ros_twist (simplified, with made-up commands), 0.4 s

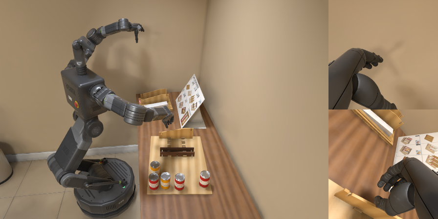R 360 -407 896, 18 -4 -98, 66 75 8, 17, tips 15 31 124, 21 63 125, 4 63 125, -13 64 122, -27 65 109. L 547 110 1367, 45 21 -87, -79 -36 -50, 96, tips 15 12 123, 21 -106 124, 4 -106 125, -13 -107 122, -28 -104 102. Base. Camera -478 -1281 1843, 56 61 -56, 74 -68 1

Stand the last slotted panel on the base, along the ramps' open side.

right_twist: {linear: {x: -0.013, y: -0.029, z: -0.032}, angular: {x: 0.03, y: 0.01, z: -0.02}}
right_gripper: {position: 0.017}
right_thumb: {thumb_x: 0.000, thumb_y: 0.000, thumb_z: 0.000}
right_index: {index_x: 0.000, index_y: 0.000, index_z: 0.000}
right_middle: {middle_x: 0.000, middle_y: 0.000, middle_z: 0.000}
right_ring: {ring_x: 0.000, ring_y: 0.000, ring_z: 0.000}
right_little: {little_x: 0.000, little_y: 0.000, little_z: 0.000}
left_twist: {linear: {x: -0.001, y: 0.000, z: 0.000}, angular: {x: 0.00, y: 0.00, z: 0.00}}
left_gripper: {position: 0.096}
left_thumb: {thumb_x: 0.000, thumb_y: 0.000, thumb_z: 0.000}
left_index: {index_x: 0.000, index_y: 0.000, index_z: 0.000}
left_middle: {middle_x: 0.000, middle_y: 0.000, middle_z: 0.000}
left_ring: {ring_x: 0.000, ring_y: 0.000, ring_z: 0.000}
left_little: {little_x: 0.000, little_y: 0.000, little_z: 0.000}
cmd_vel: {linear: {x: 0.000, y: 0.000}, angular: {z: 0.000}}
